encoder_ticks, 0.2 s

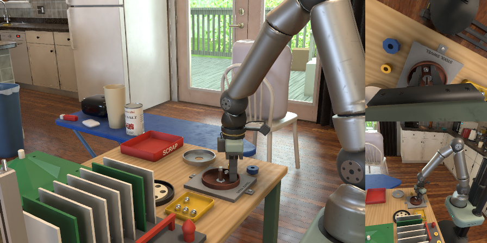R joints 20 16 7 132 -4 32 -40, 395 -87 33, 0 0 -100, -50 86 0, 24. Torso joints 365. Base. Camera -58 817 533, 54 -78 -32, -83 -56 -2
2276,2231,2128,3547,2004,2416,1589,24,365,0,0,2048

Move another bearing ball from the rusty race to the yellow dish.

2276,2231,2128,3547,2004,2416,1589,11,365,0,0,2048
